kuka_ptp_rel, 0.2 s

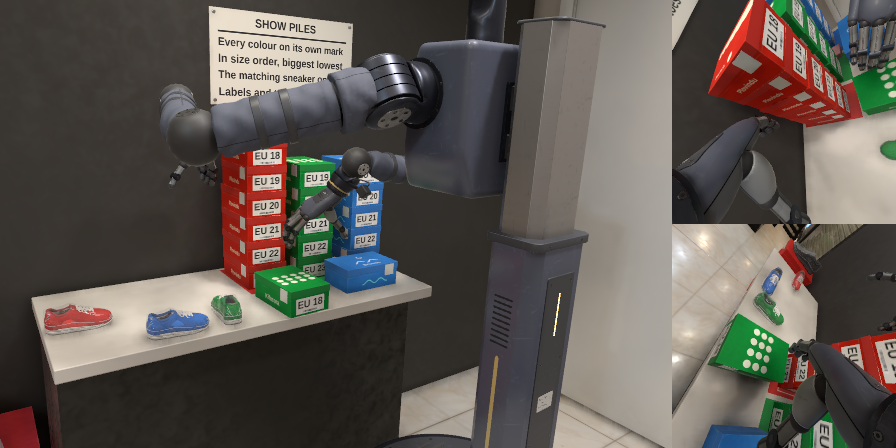R joints 51 8 -81 102 31 -73 11, 418 123 148, 23 -18 -96, 30 95 -11, 96, tips 15 -25 115, 21 118 117, 4 119 117, -12 120 113, -28 115 94. L joints 54 63 -46 88 86 -68 -49, 585 379 281, 19 21 -96, -50 86 9, 96, tips 15 25 115, 21 -119 116, 5 -119 118, -12 -120 114, -29 -116 93. Torso joints 654. Base. Camera -664 855 508, 79 -57 -23, -58 -81 4

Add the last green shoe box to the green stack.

R: PTP_REL {A1 0.12, A2 -2.74, A3 -2.99, A4 -4.83, A5 -0.38, A6 5.44, A7 -6.14}
R: GRIP(95.7)
L: PTP_REL {A1 -1.89, A2 0.80, A3 -2.18, A4 0.55, A5 -0.24, A6 3.46, A7 0.65}
